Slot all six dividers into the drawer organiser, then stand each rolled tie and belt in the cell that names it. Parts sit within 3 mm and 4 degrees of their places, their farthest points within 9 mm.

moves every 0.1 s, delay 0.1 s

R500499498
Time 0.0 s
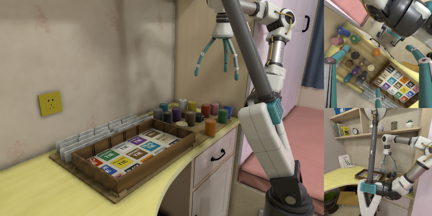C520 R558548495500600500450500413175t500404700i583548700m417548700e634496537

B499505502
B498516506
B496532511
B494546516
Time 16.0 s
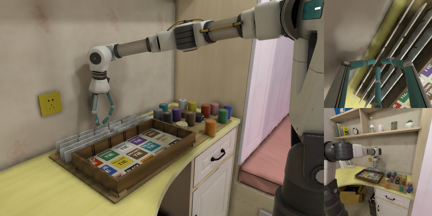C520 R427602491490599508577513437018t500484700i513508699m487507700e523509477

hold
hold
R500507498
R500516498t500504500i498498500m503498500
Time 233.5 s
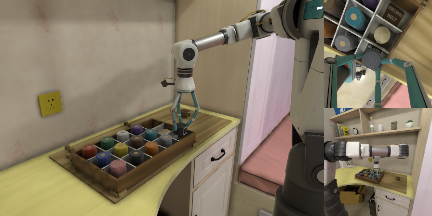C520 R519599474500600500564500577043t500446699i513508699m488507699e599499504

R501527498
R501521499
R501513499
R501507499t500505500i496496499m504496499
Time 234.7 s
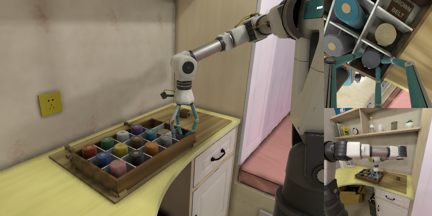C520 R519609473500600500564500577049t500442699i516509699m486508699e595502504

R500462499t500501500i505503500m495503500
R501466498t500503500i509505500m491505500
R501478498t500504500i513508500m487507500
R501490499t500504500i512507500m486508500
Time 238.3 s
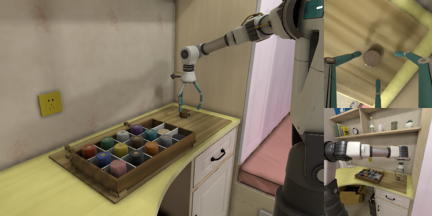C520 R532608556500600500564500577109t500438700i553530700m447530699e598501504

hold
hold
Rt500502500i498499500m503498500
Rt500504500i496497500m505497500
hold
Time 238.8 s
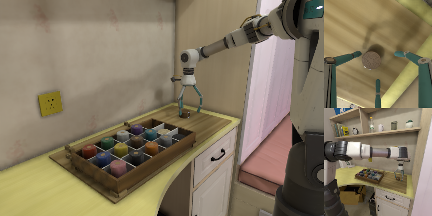C520 R532612556500600500564500577109t500439700i552530699m448530699e597503504

Rt500504499i496497500m505497500
Rt500504499i495498500m504497500
Rt500505500i495498500m504497500
Rt500506500i495498500m505498500
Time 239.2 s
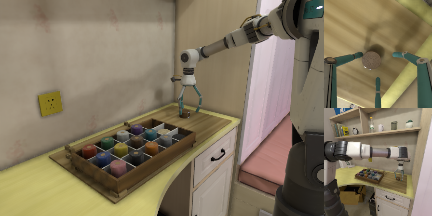C520 R532612556500600500564500577096t500444699i547527699m454526699e597503504

Rt500501500i496497500m505498500
Rt500499500i496497500m504498500
Ri496497500m504497500
Ri496498500m504497500
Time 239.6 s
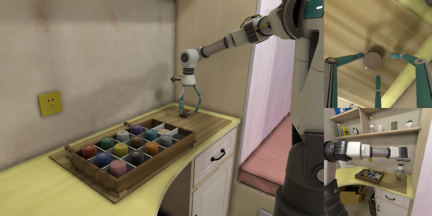C520 R532612556500600500564500577086t500447699i541524699m460524699e597503504

Ri496498500m504497500
Ri496498500m504498500
Ri496498500m504498500
Ri496498500m504498500
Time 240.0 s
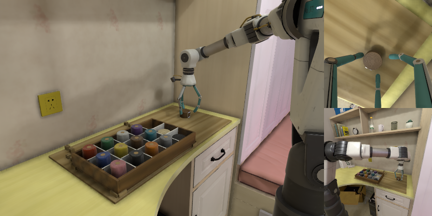C520 R532612556500600500564500577079t500446699i537521700m464520699e597503504

Ri496497500m504498500
Ri496497500m504498500
Ri496497500m504498500
Ri495498500m504497500
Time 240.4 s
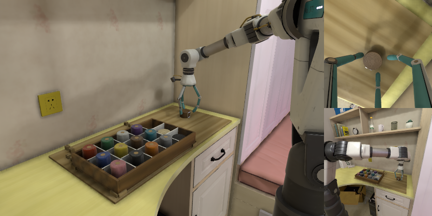C520 R532612556500600500564500577072t500446699i532518700m469518699e597503504

Ri495498500m504497500
Ri495498500m504497500
Ri495497500m505498500
Ri496497500m505498500
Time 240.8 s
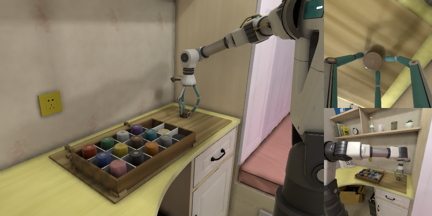C520 R532612556500600500564500577063t500446699i526515700m474515699e597503504

Ri496497500m504498500
Ri496497500m504497500
Ri495498500m504497500
Ri495498500m504498500
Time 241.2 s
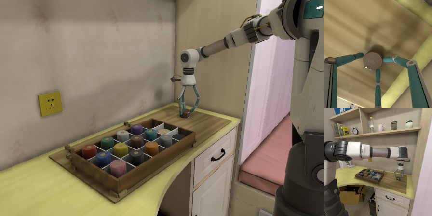C520 R532612556500600500564500577055t500446699i521512700m480512699e597503504

Ri495498500m504498500
Ri495497500m504498500
Ri500500499m505497500
Rm501500500
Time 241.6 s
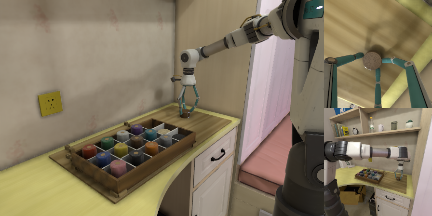C520 R532612556500600500564500577048t500446699i516510700m484509700e597503504

Rt500505500i494496498m505497498
Rt500510499i488493497m509494496
Rt500511499i487492496m511493495
Rt500511499
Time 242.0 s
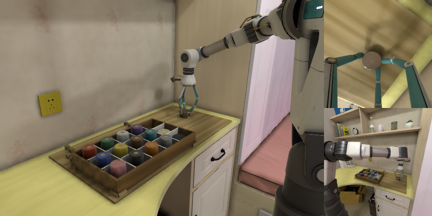C520 R532612556500600500564500577044t500447699i514509699m486508699e597503504

Ri491492496m511493496
Rm510493496
hold
hold
R500487498
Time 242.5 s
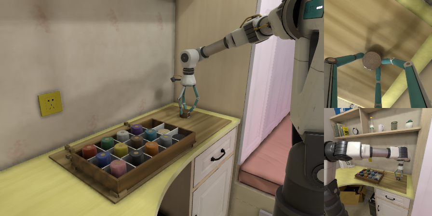C520 R532612556500600500564500577043t500448699i513509699m487508699e597503504

R500476498
R501466498
R501466498
R501475498
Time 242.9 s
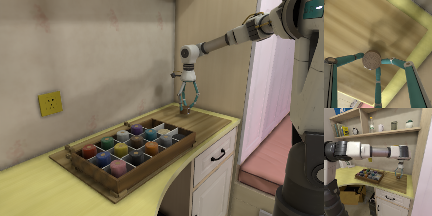C520 R532605556500600500564500577043t500448699i513509699m487508699e599501504

R500486498
hold
hold
Ri491491496m509493497
hold
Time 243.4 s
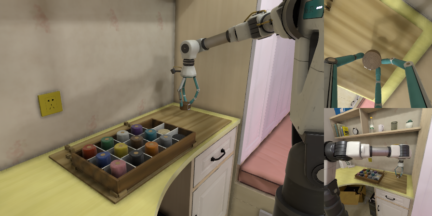C520 R532600556500600500564500577043t500448699i513509699m487508699e600499504

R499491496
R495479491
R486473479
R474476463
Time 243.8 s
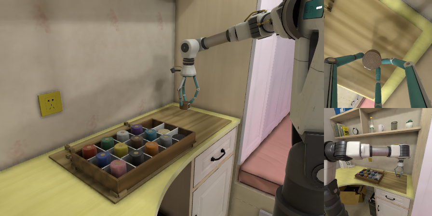C520 R531598555500600500564500577043t500448699i513509699m487508699e601498504

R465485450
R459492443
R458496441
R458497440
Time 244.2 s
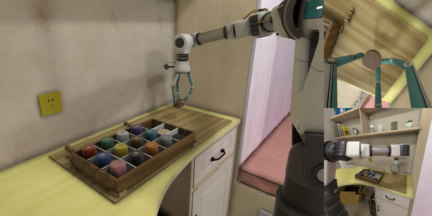C520 R520592541500600500564500577043t500448699i513509699m487508699e600498504

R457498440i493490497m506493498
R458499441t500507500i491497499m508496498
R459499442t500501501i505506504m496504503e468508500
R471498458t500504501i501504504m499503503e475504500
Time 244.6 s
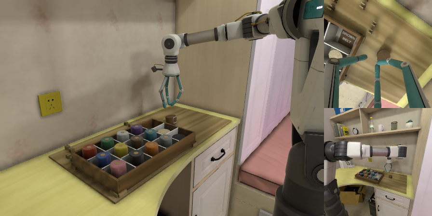C520 R506592522500600500564500577022t500459698i505500696m495501696e592501505

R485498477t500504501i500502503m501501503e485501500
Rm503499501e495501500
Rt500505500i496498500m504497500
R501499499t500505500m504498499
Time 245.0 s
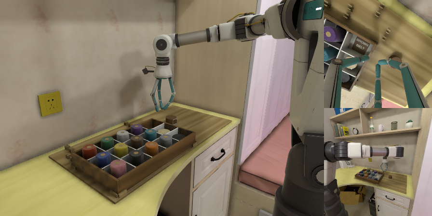C520 R498592511500600500564500577020t500465700i506503700m494503700e586502505

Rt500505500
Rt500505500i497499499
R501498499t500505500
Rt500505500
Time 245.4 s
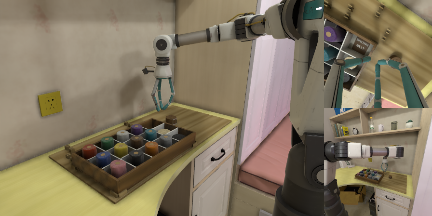C520 R498592511500600500564500577014t500471700i505502700m495502700e586502505

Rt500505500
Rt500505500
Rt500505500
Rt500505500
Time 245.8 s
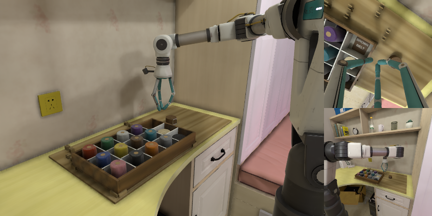C520 R498592511500600500564500577010t500478700i505502700m495502700e586502505

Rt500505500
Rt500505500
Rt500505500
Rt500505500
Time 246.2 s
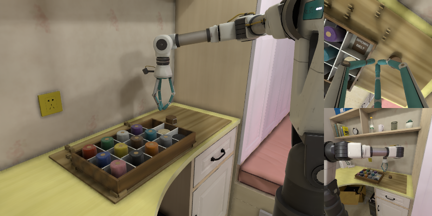C520 R498592511500600500564500577005t500484700i505502700m495502700e586502505

R502499501t500501500i506505499m493505499
R507501508t500494500i511507499m489507499
R514504518t500487500i515510500m485509500
R521508530t500484500i516509500m484509500
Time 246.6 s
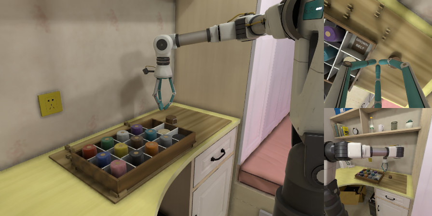C520 R499592512500600500563500577013t500486700i510506699m490506699e586502505

R526511539t500483500i516509500m484509500
R529514543t500483500i515509500m485509500
R528516541t500483500i515509500m485509500
R522519531t500484500i515509500m485509500
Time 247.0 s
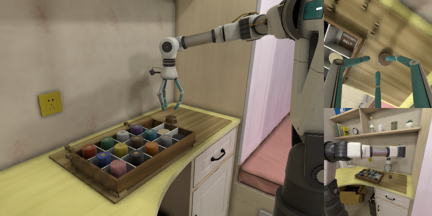C520 R506596524500600500564500577058t500464700i530517700m470517699e591501505

R515519520t500484500i515509500m485509500
R507513509t500486500i513507500m487508500
R503506503501500500500
Rm496502500
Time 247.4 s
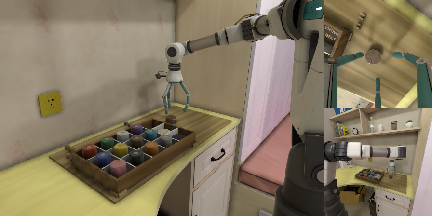C520 R512603533500600499564500577101t500443700i549529700m451528700e593502504

hold
hold
R501506498
R501514498
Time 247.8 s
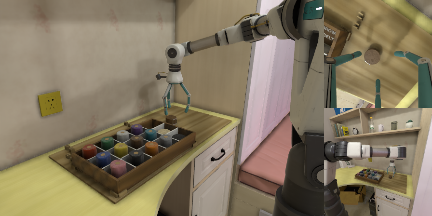C520 R512603534500600500564500577109t500439700i552530700m447530700e593502504

R501521497
R500522498
R500515498
hold
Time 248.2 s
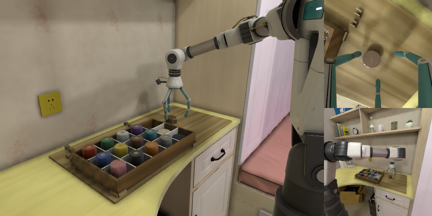C520 R512610533500600500564500577109t500439700i552530700m447530700e591504504

hold
Rt500502500i498499500m502499500
Rt500505500i496498500m504498500
hold
Rt500505500i496498500m504498500
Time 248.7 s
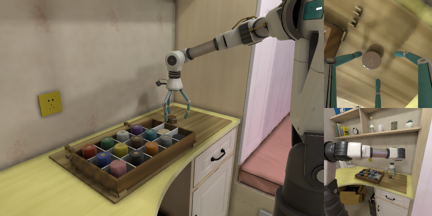C520 R512611533500600500564500577105t500441700i551529700m449530700e591505504

Rt500505500i496498500m504497500
Rt500505500i496498500m504497500
Rt500499500i496498500m504497500
Rt500498500i496498500m504498500
